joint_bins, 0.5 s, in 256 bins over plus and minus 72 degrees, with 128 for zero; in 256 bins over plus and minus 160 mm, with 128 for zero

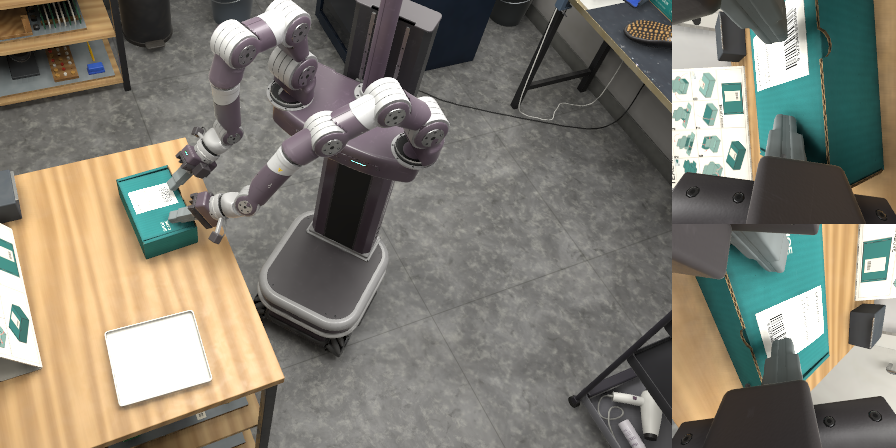R joints 19 14 60 110 17 -49 -89, 392 -356 906, 57 -43 -70, 57 -42 71, 0. L joints -43 52 52 42 -42 -31 -65, 470 -301 886, 35 -80 -48, -19 45 -87, 0. Torso joints 745. Base. Camera 1323 379 2400, -57 -16 -81, -44 89 13

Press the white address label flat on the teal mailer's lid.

129 137 130 119 126 126 129 1 128 128 128 128 128 128 128 9 128 128 128 128
